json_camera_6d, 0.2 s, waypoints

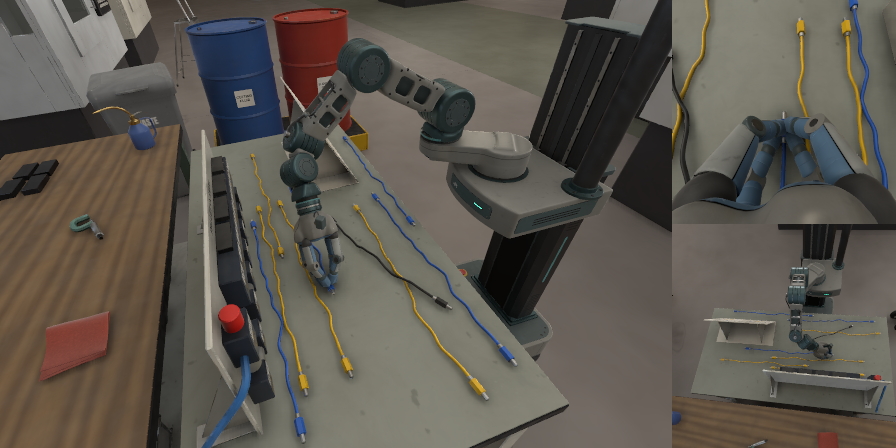R -19 127 781, 26 96 5, -83 20 53, 3, tips 0 -6 157, 11 0 159, 0 16 161, -17 0 161. Base. Camera 632, -6 -76 -65
{"arm": {"position": [-0.019, 0.127, 0.781], "rotation": [-0.501, 0.177, -0.847, -0.825, 0.197, 0.529], "gripper": 0.003, "thumb": [0.000, -0.006, 0.157], "index": [0.011, 0.000, 0.159], "middle": [0.000, 0.016, 0.161], "ring": [-0.017, 0.000, 0.161]}, "base": [0.000, 0.000, 0.000]}

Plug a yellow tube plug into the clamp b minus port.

{"arm": {"position": [-0.020, 0.117, 0.773], "rotation": [-0.502, 0.176, -0.847, -0.825, 0.197, 0.529], "gripper": 0.000, "thumb": [0.000, 0.020, 0.139], "index": [-0.030, 0.000, 0.126], "middle": [0.000, -0.030, 0.125], "ring": [0.030, 0.000, 0.125]}, "base": [0.000, 0.000, 0.000]}
